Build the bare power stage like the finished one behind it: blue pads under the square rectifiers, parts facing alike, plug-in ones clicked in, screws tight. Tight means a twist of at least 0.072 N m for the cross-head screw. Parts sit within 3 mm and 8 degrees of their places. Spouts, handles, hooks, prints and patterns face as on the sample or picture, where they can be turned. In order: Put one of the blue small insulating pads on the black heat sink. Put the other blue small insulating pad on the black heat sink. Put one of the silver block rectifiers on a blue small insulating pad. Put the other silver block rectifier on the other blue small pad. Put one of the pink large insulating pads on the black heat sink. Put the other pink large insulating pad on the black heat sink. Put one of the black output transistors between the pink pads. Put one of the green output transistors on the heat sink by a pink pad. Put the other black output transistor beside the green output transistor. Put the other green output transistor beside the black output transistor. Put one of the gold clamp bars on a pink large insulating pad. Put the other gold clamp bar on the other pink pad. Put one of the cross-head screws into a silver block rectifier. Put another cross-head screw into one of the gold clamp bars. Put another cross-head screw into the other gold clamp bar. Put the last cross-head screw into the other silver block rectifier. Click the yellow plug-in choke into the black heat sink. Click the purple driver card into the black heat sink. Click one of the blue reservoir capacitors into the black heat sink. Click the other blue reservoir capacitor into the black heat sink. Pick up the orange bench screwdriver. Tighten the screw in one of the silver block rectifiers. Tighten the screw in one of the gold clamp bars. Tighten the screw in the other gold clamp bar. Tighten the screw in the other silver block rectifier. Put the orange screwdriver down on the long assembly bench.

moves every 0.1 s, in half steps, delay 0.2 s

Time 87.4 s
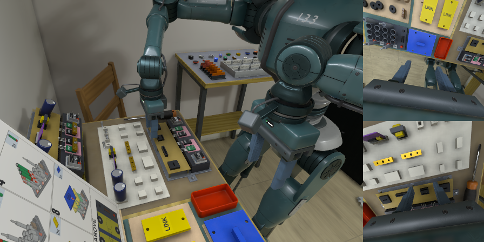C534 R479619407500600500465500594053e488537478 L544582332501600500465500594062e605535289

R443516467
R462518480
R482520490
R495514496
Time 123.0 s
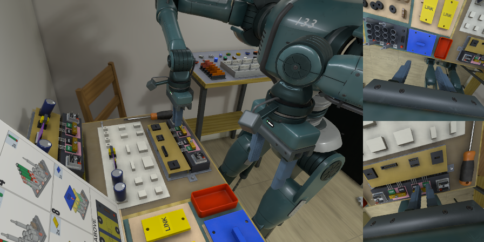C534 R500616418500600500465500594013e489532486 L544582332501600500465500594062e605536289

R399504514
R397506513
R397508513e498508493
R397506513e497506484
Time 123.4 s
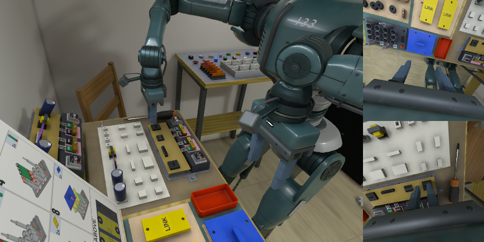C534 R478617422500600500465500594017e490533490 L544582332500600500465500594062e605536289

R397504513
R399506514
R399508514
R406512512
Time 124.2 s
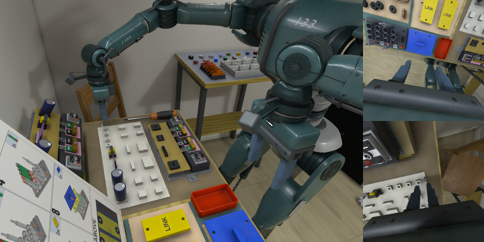C534 R437621429500600500465500594017e488542479 L544582332501600500465500594062e605536289

hold
hold
hold
R498504499e503492497 Le501488498
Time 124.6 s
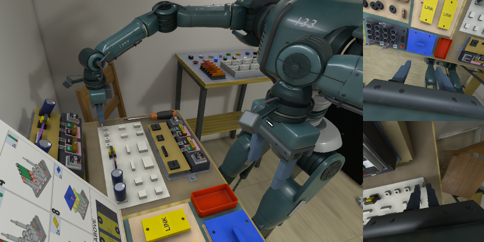C534 R435624429500600500465500594017e488545476 L544582332501600500465500594062e605536289

R497510501499500502500e501496496
R500514500e499506496
R502516501
hold
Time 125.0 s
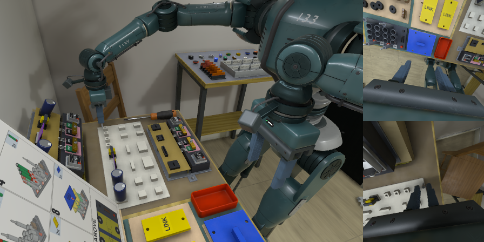C534 R435625429499600500465500594017e488544476 L544583332501600500465500594062e605535289

R500502500
R500502500500500500490
hold
R500500500
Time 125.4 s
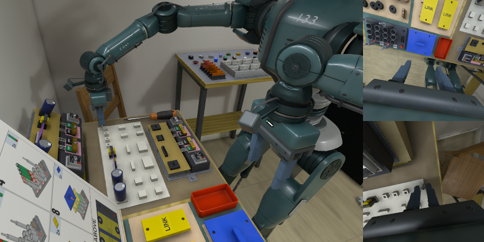C534 R435626429499600500465500594017e488546476 L544582332501600500465500594062e605535289

hold
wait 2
R500490500
R500480500
R500470500
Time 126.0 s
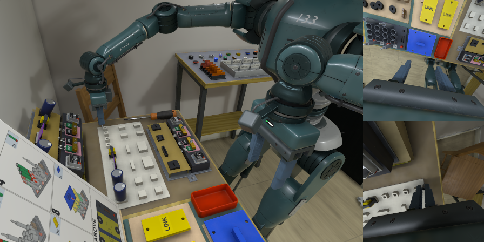C534 R435627429499600500465500594008e488546476 L544582332501600500465500594062e605535289

R506462500
R523450501
R543444503
R567454507
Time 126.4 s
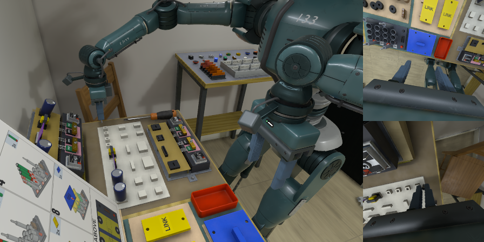C534 R436620429499600499465500594008e488542478 L544582332501600500465500594062e605535289

R588472507
R598486508
R599494506
R601498507e511480533
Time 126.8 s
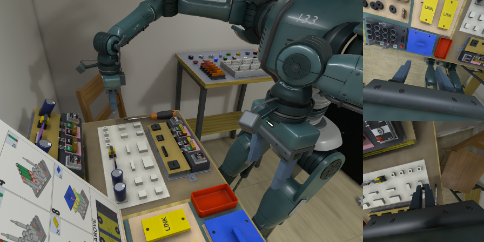C534 R450611430498600499465500594008e489534489 L544582332501600500465500594062e605535289

R601500507
R600498509
R601498507
R597500506
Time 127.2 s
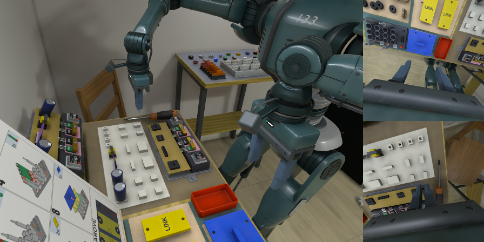C534 R471610431498600499465500594008e492529498 L544582332501600500465500594062e605535289

R594504507
R578510506
R561516505
R535518503e497502491
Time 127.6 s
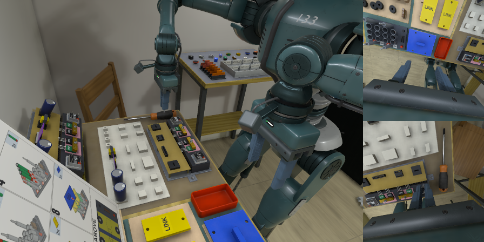C534 R493610432498600499465500594008e494529502 L544582332501600500465500594062e605535289

R513518500
hold
hold
hold
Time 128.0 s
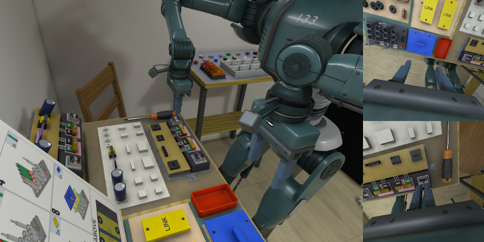C534 R502613432499600499465500594008e493530501 L544582332501600500465500594062e605535289

hold
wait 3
R499508502
R497514501501500498500
R498518499
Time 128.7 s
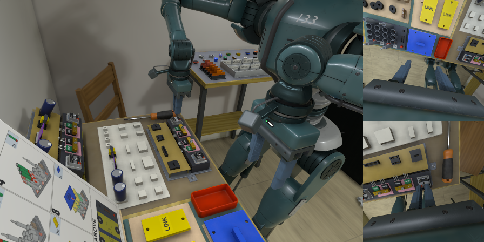C534 R501614432499600499465500594008e493530501 L544582332501600500465500594062e605535289

R500518500
R502518501
R500514500
R500508500
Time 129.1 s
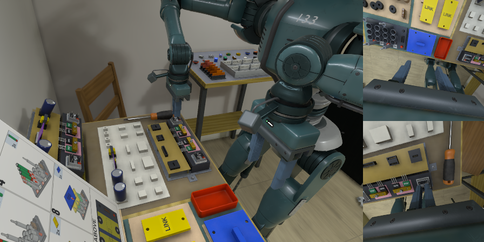C534 R501617432500600499465500594008e493532500 L544582332501600500465500594062e605535289

R500502500498500499500
hold
R500500500
R500500500500500500505
